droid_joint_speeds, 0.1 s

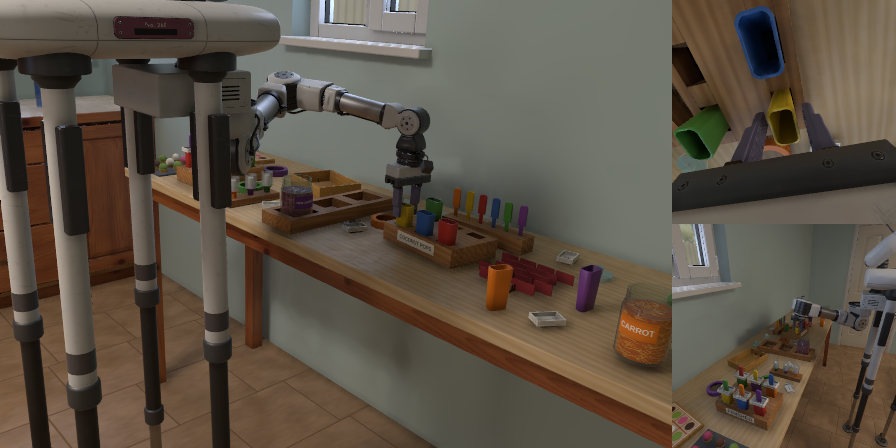R joints -38 105 92 113 77 83 22, 669 -145 946, -1 1 -100, -99 10 1, 43. Torso joints 638. Base. Camera -494 -1172 1407, 64 70 -31, 75 -66 4

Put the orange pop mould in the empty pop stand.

[0.02, 0.18, -0.24, -0.09, -0.26, 0.17, -0.06, 0.57, -0.001, 0.000, 0.000, 0.00]
